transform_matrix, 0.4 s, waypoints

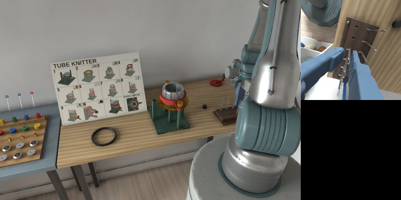R 459 -112 89, -1 0 -100, 96 28 0, 17. Base. Camera -370 258 727, 80 4 -60, 4 -100 -3
matrix: -0.279 0.960 -0.005 0.459 0.960 0.279 0.001 -0.112 0.002 -0.005 -1.000 0.089; gripper: 0.017
base: 0.000 0.000 0.000

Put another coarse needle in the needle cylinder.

matrix: -0.279 0.960 -0.003 0.458 0.960 0.279 -0.001 -0.112 0.000 -0.003 -1.000 0.084
base: 0.000 0.001 0.000
